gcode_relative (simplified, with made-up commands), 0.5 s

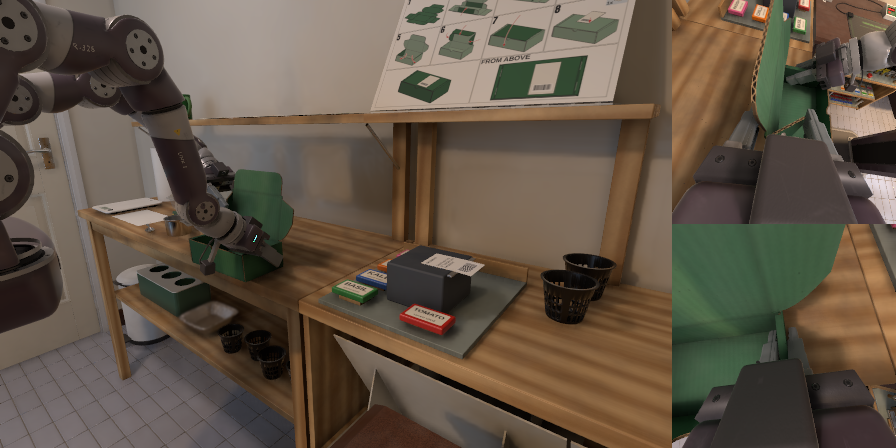R 535 -116 829, 73 -3 -68, 3 -100 7, 15. L 561 45 930, -3 -82 -57, -100 1 4, 60. Base. Camera 10 -759 1134, 73 63 -27, 64 -76 -3

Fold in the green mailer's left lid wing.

T1 G91 G1 X0.5 Y0.1 Z-0.1 A0.0 B0.0 C0.0 S10.5
T2 G91 G1 X-9.1 Y66.8 Z5.3 A0.7 B-0.6 C14.1 S61.0
